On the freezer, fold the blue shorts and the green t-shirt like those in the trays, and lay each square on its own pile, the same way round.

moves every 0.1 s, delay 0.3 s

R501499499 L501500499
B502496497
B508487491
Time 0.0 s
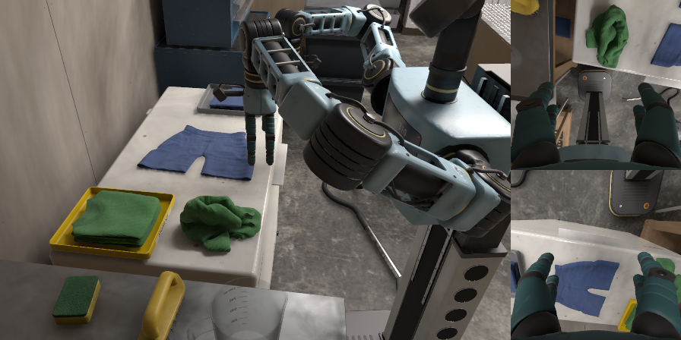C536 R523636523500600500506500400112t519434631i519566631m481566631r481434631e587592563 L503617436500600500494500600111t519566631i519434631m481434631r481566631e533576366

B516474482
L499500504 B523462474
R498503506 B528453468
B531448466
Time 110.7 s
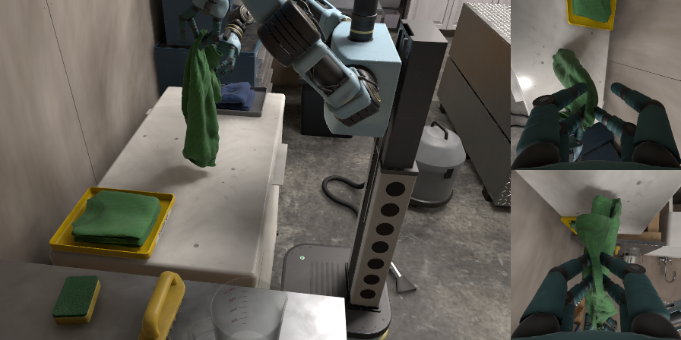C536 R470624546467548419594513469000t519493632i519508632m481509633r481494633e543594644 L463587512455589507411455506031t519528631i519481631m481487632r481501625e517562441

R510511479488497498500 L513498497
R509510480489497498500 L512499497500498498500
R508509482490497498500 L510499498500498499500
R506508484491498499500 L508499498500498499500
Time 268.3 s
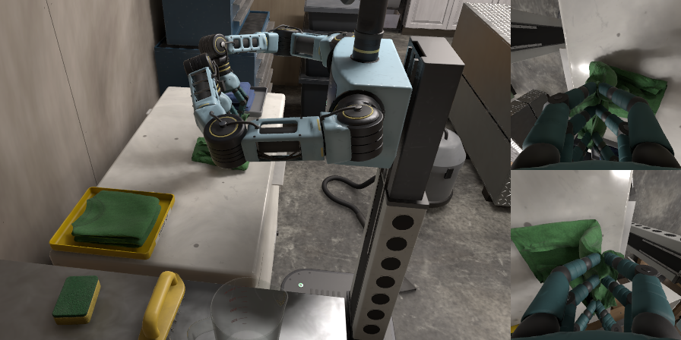C536 R483660543529594483594469489001t518500629i519517630m481514631r481499631e526619600 L480660515532594510406531512000t518510631i519494632m481495632r481505632e487619438

hold
hold
hold
hold
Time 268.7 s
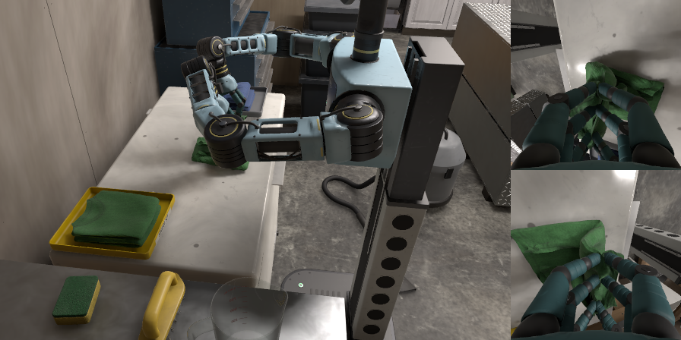C536 R482661543529594483595469489001t518500629i519517630m481514631r481499631e526619600 L479660515532594510406531512000t518510631i519494632m481495632r481505632e487619438

hold
R501498498
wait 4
R498501501 L498501501
R493502503 L494502502501499500500
R489505505 L490504504
R486506506500501500500 L488506505
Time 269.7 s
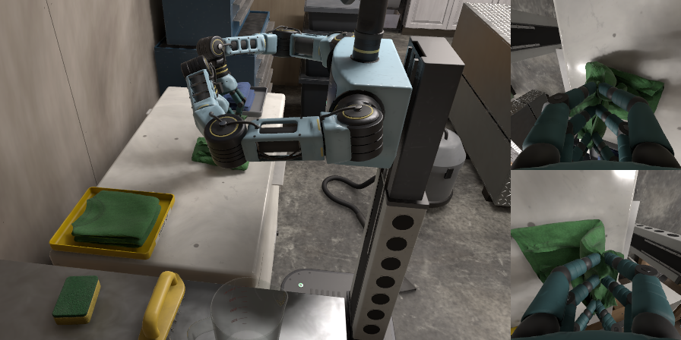C536 R482660543529594483595469489001t518500629i519517630m481514631r481499631e526619600 L479660515532594510406531512000t518510631i519494632m481495632r481505632e487619438

R484508506499501500500 L487508505
R484509506 L486509506
R483511506 L486511506501500501500
R484512506 L486512505
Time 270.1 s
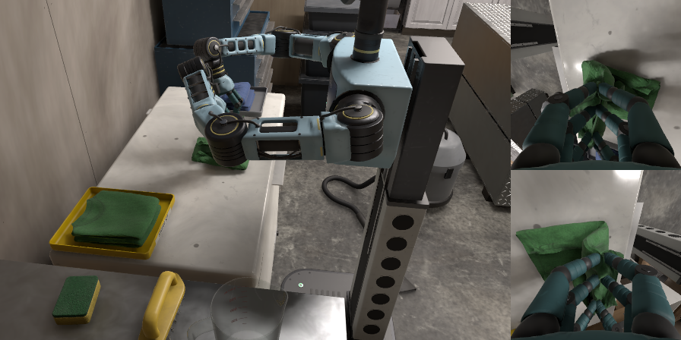C536 R479662545529594483594469489001t518500629i519517630m481514631r481499631e525620599 L476662517533594511406531511000t518510631i519494632m481495632r481505632e488619440

R484513506499501501500 L487513504502499501500
R485514505 L487514504
R486515504 L488515504
R487516504500500502500 L489516503501499501500
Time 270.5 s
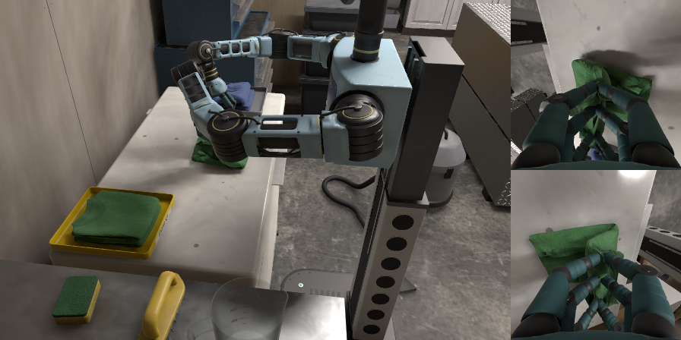C536 R473665547529594481594468489001t518500629i519517630m481514631r481499631e522621597 L471665519532594511406531511000t518510631i519494632m481495632r481505632e488619445

R488516503500500502500 L491516502
R489516503 L493516501501500501500
R492514501 L494515501501500501500
R494513501500500501500 L496513500
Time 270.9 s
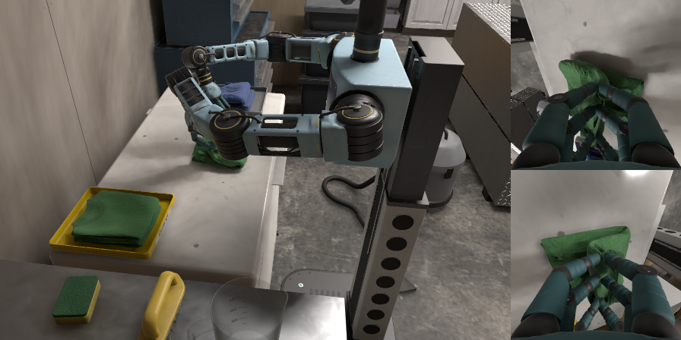C536 R468671549528594480594469489001t518500629i519517630m481514631r481499631e520623594 L466671521532594513405531511000t518510631i519494632m481495632r481505632e490621449

L498509500
R499504500 L499504499501500501500
hold
hold
